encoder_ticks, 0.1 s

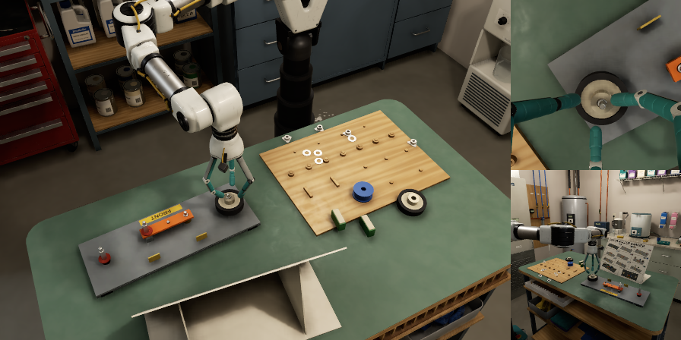R joints 91 76 -97 86 -90 82 -22, 498 -483 87, 2 1 -100, -85 -53 -2, 41, tips 0 -27 199, 23 13 199, -23 13 200. Torso joints 396. Base. Camera 1295 -775 1066, -62 28 -73, 44 90 -2
3087,2916,946,3023,1028,2984,1794,41,0,-27,199,23,13,199,-23,13,200,396,0,0,2048

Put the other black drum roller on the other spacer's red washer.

3099,2846,962,3025,1031,3018,1866,41,0,-27,199,23,13,199,-23,13,199,396,0,0,2048
